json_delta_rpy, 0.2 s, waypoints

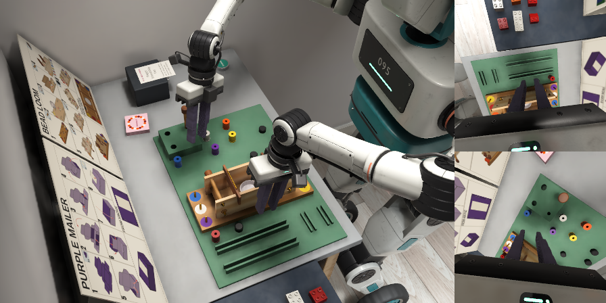R 558 -157 128, 19 22 -96, -85 -45 -27, 31. L 472 129 157, 15 1 -99, 99 8 15, 22. Base. Camera 758 681 1114, -20 -60 -78, -95 32 0

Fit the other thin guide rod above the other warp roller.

{"right": {"position": {"x": 0.2, "y": -23.6, "z": 6.3}, "rotation": {"roll": -9.9, "pitch": -5.7, "yaw": 6.1}}, "left": {"position": {"x": 0.0, "y": 0.1, "z": 0.0}}}
